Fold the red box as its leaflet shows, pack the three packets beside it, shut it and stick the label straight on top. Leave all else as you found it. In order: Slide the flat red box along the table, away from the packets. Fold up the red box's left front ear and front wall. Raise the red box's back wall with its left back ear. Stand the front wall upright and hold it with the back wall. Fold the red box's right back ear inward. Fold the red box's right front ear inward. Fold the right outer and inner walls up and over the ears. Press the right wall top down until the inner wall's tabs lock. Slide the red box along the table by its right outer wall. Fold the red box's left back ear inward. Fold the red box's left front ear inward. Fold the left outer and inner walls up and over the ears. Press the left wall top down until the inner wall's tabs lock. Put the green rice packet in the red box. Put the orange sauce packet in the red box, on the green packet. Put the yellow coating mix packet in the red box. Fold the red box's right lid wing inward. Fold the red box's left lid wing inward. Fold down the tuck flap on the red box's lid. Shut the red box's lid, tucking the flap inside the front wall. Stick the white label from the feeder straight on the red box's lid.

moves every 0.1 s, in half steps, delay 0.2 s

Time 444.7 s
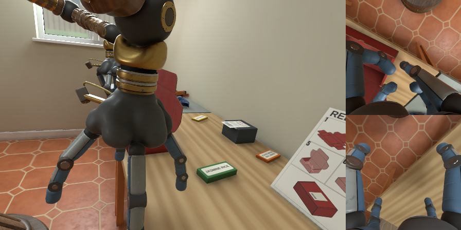C519 R490560324493600500593506537195t500390679i610500679m500609679r390500679e442455241 L434560467505599487401504487015t500500679i534500632m500466632r466500632e350465537

B494448557
B493445561
B493442565
B493439568
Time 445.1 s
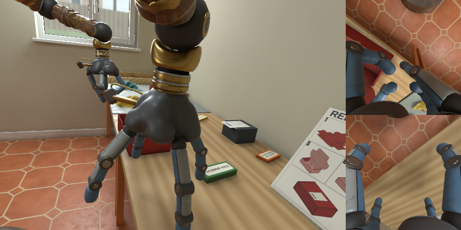C519 R502560331493600499586506551195t500390679i610500679m500609679r390500679e471455242 L426560464507599488404504472015t500500679i534500632m500466632r466500632e329465518

B493437570
B493437571
B493437571
B493437570
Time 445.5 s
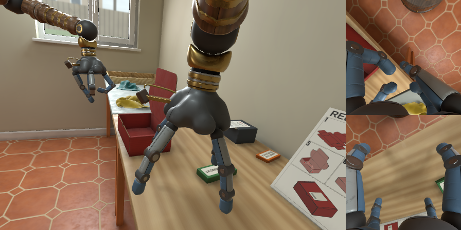C519 R517560344493600498573506568195t500390679i610500679m500609679r390500679e506455251 L414560458509599490412504453015t500500679i534500632m500466632r466500632e308465490

B492438569
B493440567
B493442564
B493445560
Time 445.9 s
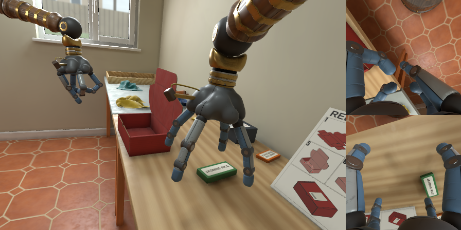C519 R530560362494600496555506583195t500390679i610500679m500609679r390500679e538455267 L403560448512599492426504433015t500500679i534500632m500466632r466500632e294465458

B493450556
B494455551
B495459546
B495465540
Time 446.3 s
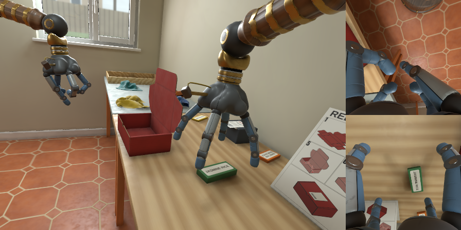C519 R537560377495600495539507592195t500390679i610500679m500609679r390500679e561455285 L397560440513599495439504421015t500500679i534500632m500466632r466500632e287465430

B496471533
B496477525
B497483519
B498490512
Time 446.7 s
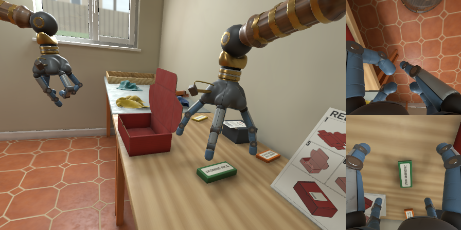C519 R539560386495600495530507595195t500390679i610500679m500609679r390500679e573455297 L394560435513599496447504416015t500500679i534500632m500466632r466500632e286465414

hold
hold
R502500500t500501500i499500500m500499500r501500500
R531516502507498494500t500507500i494500500m500493500r507500500
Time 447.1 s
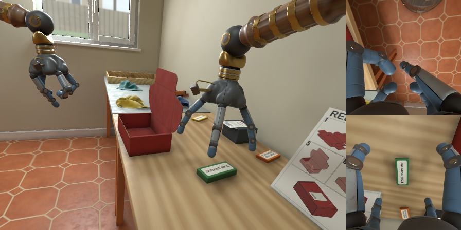C519 R539560389495600495528506596195t500390679i610500679m500609679r390500679e575455300 L393560433513599496449504414015t500500679i534500632m500466632r466500632e285465410

R558532504511498492500t500512500i488500500m500488500r512500500
R543524501509498494500t500511500i488500500m500488500r511500500
R514506499t500508500i489500500m500488500r511500500
R500496498502500498500t500505500i489500500m500488500r511500500
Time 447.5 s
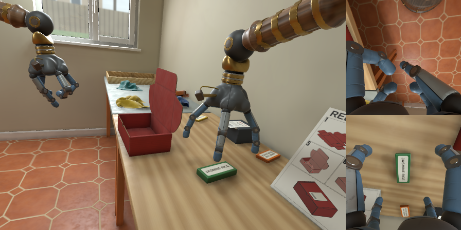C519 R547565390499600499527501596181t500399679i601500679m500600679r399500679e575458296 L393560433513599496449504414015t500500679i534500632m500466632r466500632e285465410

R496496499t500505500i489500500m500488500r511500500
Rt500506500i489500500m500488500r511500500
Rt500507500i489500500m500488500r511500500
Rt500508500i489500500m500488500r511500500
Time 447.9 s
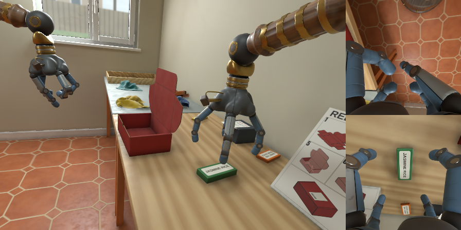C519 R548565390500600500526500596156t500408679i586500679m500584679r413500679e575458296 L393560433513599496449503414015t500500679i534500632m500466632r466500632e285465410

Rt500508500i489500500m500488500r511500500
Rt500509500i489500500m500488500r511500500
Rt500509500i488500500m500489500r512500500
Rt500509500i489500500m500495500r511500500
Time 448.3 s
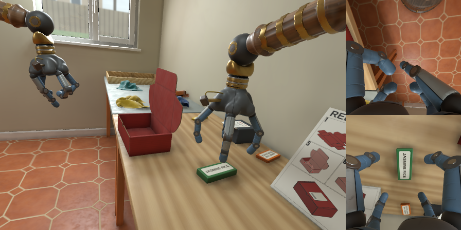C519 R548565390500600500526500596132t500418679i574500679m500570679r426500679e575458296 L393560433513599496449503414015t500500679i534500632m500466632r466500632e286465410

Rt500509500i495500500m500496500r505500500
Rt500509500i495500500r505500500
Rt500511500
Rt500504499i490500498m500491499r510500498
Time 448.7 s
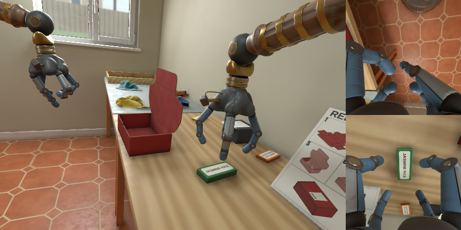C519 R548565390500600500526500596116t500428679i565500679m500564679r435500679e575458296 L393560433513599496449503414015t500500679i534500632m500466632r466500632e285465410

Ri499500500m500499500r501500500
Rt500502500
hold
hold
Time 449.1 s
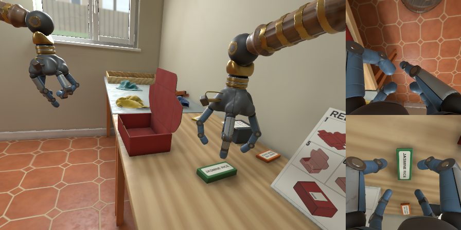C519 R548565390500600500526500596106t500434679i559500678m500559678r441500678e575458296 L393560433513599496449503414015t500500679i534500632m500466632r466500632e285465410

hold
Rt500501500
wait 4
R498498500
hold
hold
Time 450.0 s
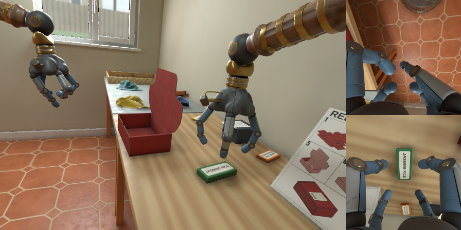C519 R548565390500600500526500596104t500438679i562500679m500562679r438500679e575458296 L393560433513599496449503414015t500500679i534500632m500466632r466500632e285465410

R498530498e497518515
R496562501e494536522
R496574501
R496568501500500500500
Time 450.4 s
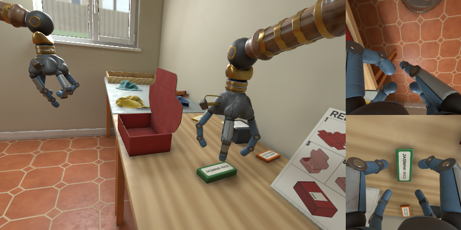C519 R548572390500600500526500596104t500438679i562500679m500562679r438500679e575461298 L393560433513599496449504414015t500500679i534500632m500466632r466500632e285465410

R496562501
R498552498
R498538498e494522511
R498524498
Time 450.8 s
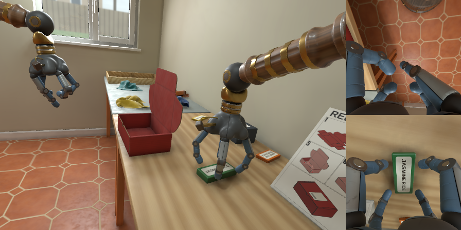C519 R548587391500600500526500596104t500438679i562500679m500562679r438500679e573471300 L393560433513599496449503414015t500500679i534500632m500466632r466500632e285465410

R500510498
hold
hold
Rt500505500i495500500m500495500r505500500
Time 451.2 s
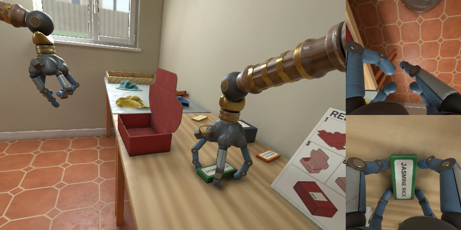C519 R548590391500600500526500596104t500438679i562500679m500562679r438500679e572473301 L393560433513599496449503414015t500500679i534500632m500466632r466500632e285465410

R498498498
Rt500506500i495500500r505500500
Rt500506500i494500500m500495500r505500500
Rt500506500i494500500m500495500r506500500
Rt500506500i494500500m500495500
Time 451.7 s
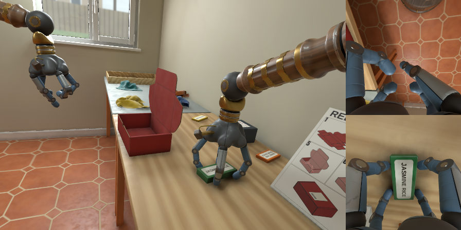C519 R548590391500600500526500596091t500445679i556500679m500556679r444500679e572473301 L393560433513599496449503414015t500500679i534500632m500466632r466500632e286465410

Rt500506500i494500500m500495500r506500500
Rt500500499i499500500m501500500r501500500
Rt500504498i494500498m500495498r506500498
Rt500508497i489499496m500489497r510500497
Rt500511497i484499495m499486496r514500496
